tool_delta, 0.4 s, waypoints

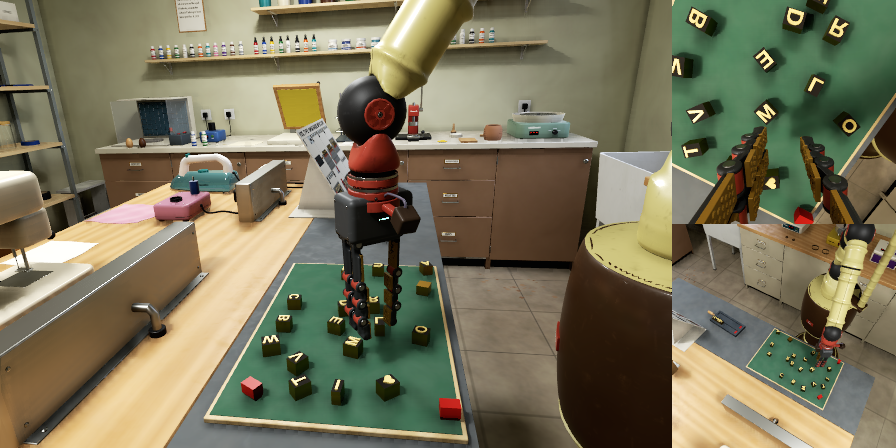R 43 315 533, 1 100 1, 91 -1 42, 36. Base. Camera 400, -1 32 95, 100 4 0

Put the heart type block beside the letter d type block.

R461475511501499493500 B500500500
